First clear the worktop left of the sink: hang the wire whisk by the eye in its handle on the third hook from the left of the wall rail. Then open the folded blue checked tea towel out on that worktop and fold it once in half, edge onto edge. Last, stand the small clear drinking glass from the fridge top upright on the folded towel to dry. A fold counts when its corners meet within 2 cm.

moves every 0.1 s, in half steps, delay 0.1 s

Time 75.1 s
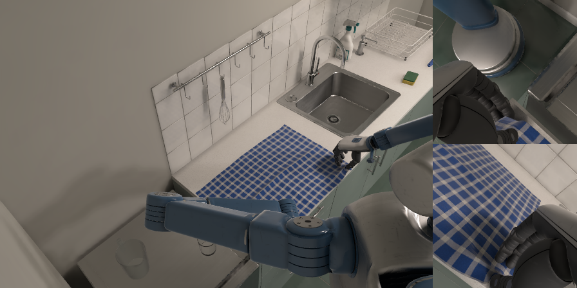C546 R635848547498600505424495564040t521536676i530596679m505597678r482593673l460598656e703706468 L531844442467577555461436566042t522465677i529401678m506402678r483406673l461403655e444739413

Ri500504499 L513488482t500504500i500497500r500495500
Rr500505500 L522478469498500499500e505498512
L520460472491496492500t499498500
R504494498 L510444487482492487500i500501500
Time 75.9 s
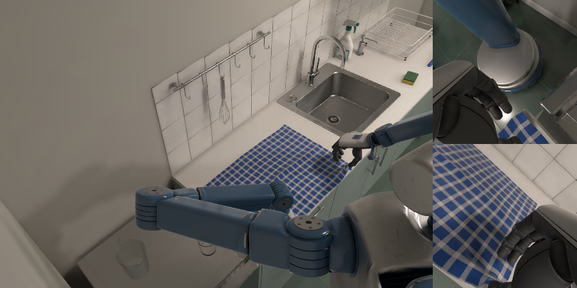C546 R633839549498600505424495565043t521534677i530598678m505599678r483599673l460602655e704700468 L530828442478592533446461574042t521465676i530402678m506401677r482401673l461399655e438727408

R462454534498504499500e448478514 L456490565482490487500
R447474553497508498500e424506521 L447502578484492488500
R431492564496510500500e404530523 L441512584484492488500
R425498570497510498500e396544521 L438512589484492488500
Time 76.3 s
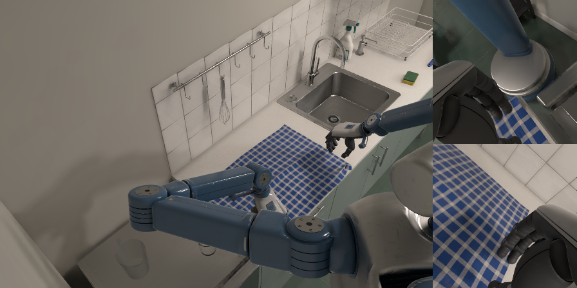C546 R621834561499600502428498569043t521534677i530598678m505599678r483599673l460602655e690698471 L519830458487597519438477575042t521465676i530402678m506401677r482401673l461399655e436723406

R429500568498510499500e400556514 L439512587485494489500e508508518
R432502563500510500500e406566508 L441512584485494489500e522516538
R443498552502510501500e417566501 L445510581485494489500e528516548
R458498538503506499500e435562497 L449512577487494490500e531520550
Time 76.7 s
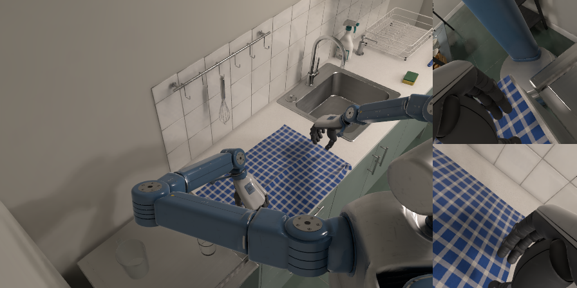C546 R607835574500600499432501574042t521534677i530598678m505599678r483599673l460602655e671709473 L506833477497600506433494574042t521465676i530402678m506401677r482401673l461399655e440725413

R475498523503504499500e459552495 L454510566490494494500
R492498507 L465506549492494498500
R501496498 L481504529496498500500
L495502509
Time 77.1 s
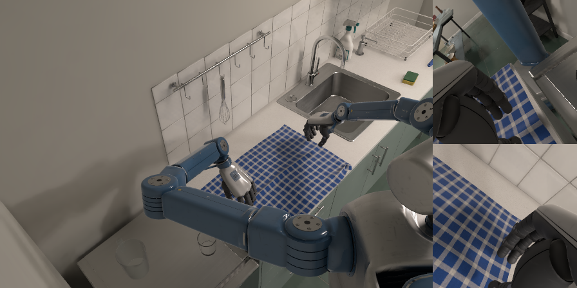C546 R605835577500600500433500575042t521534677i530598678m505599678r483599673l460602655e667712473 L499835486501600499431501573042t521465676i530402678m506402677r482401673l461399655e445728420

L501498498
hold
hold
R512500484500492500500
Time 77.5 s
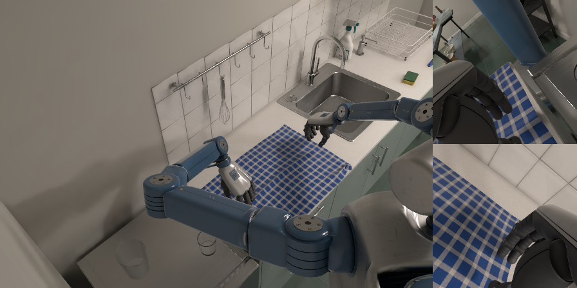C546 R605835577500600500434500575042t521534677i530598678m505599678r483599673l460602655e667712473 L499835486500600500431500573042t521465676i530402678m506401677r482401673l461399655e445728420

R524502470499482502500e546532496
R539502460501472503500e576542492
R548502452501466503500e589550486
R550498448500464504500e587554480
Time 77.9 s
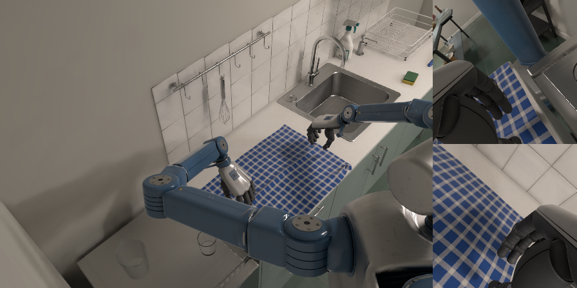C546 R611836569500600501420499561042t521534677i530598678m505599678r483599673l460602655e683715472 L499835486500600500431500573042t521465676i530402678m506401677r482401673l461399655e445728420

R550498445498464503500
R547500446498464503500
R544502447498464503500
R549504447499462502500
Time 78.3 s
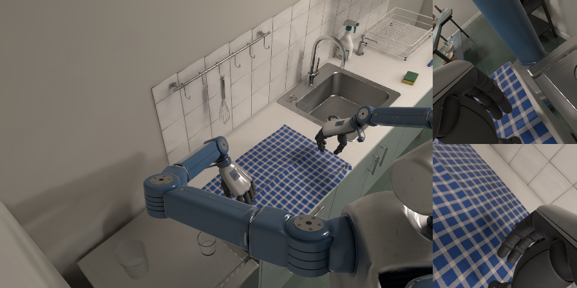C546 R621837558498600501407498537042t521534677i530598678m505599678r483599673l460602655e700720468 L499835486500600500431500573042t521465676i530402678m506401677r482401673l461399655e445728420

R549504447499462502500
R548502449496464502500
R544502451496468502500
R534502460497474501500
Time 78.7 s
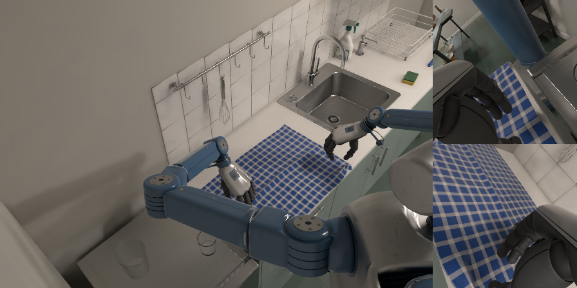C546 R630837548497600501401497511042t521534677i530598678m505599678r483599673l460602655e709724464 L499835486500600500431500573042t521465676i530402678m506401677r482401673l461399655e445728420

R523500472497482501500
R512498486
R506498494497498501500
hold
